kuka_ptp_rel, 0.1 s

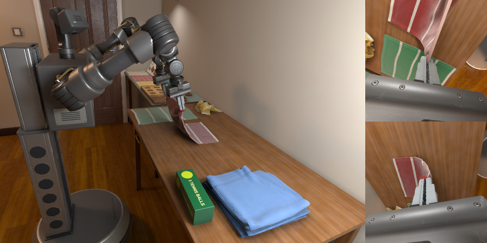R joints 128 20 -119 109 -64 16 83, 543 -163 982, 23 0 -97, -97 -6 -23, 3. L joints 126 8 -114 102 -66 18 -77, 537 70 982, 23 1 -97, -96 -16 -23, 3. Torso joints 623. Base. Camera 151 -1092 1353, 36 84 -41, 93 -37 6

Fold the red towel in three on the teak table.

R: PTP_REL {A1 -0.81, A2 0.36, A3 0.06, A4 2.22, A5 0.30, A6 -0.54, A7 1.69}
R: GRIP(0.0)
L: PTP_REL {A1 -0.96, A2 0.13, A3 0.39, A4 1.89, A5 0.19, A6 -0.25, A7 1.84}
L: GRIP(0.9)
